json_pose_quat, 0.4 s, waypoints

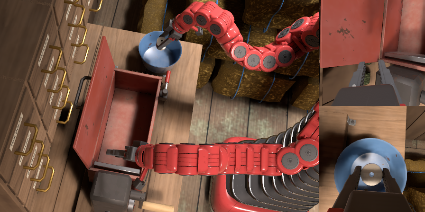R 667 -203 134, 42 0 -91, 1 -100 0, 40. L 736 359 329, 64 -20 -74, -77 -17 -62, 25. Camera 634 821 1666, 0 -44 -90, -98 -17 9
{"right": {"position": [0.667, -0.203, 0.134], "rotation": [0.001, -0.977, -0.005, -0.214], "gripper": 0.040}, "left": {"position": [0.736, 0.359, 0.329], "rotation": [0.153, -0.691, 0.626, -0.327], "gripper": 0.025}}

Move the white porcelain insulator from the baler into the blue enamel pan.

{"right": {"position": [0.667, -0.203, 0.074], "gripper": 0.030}, "left": {"position": [0.736, 0.359, 0.328], "rotation": [0.153, -0.692, 0.625, -0.327]}}
